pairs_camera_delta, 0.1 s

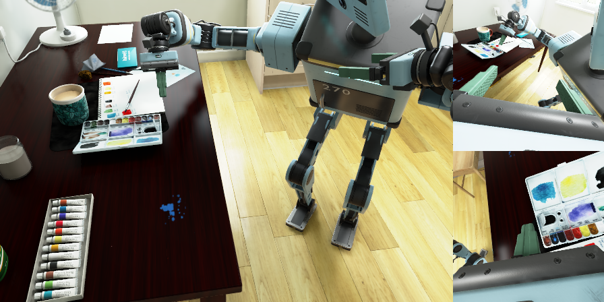R -195 -177 1126, 10 100 -1, -99 10 -6, 0. L 290 -184 791, -61 -21 76, 77 -36 52, 110. Camera 1452, 0 -76 -65

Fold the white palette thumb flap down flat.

R: position x=-11 y=+20 z=+8 rotation rx=+2.5 ry=-4.0 rz=-0.7 grip=+1 | L: position x=+0 y=+0 z=+0
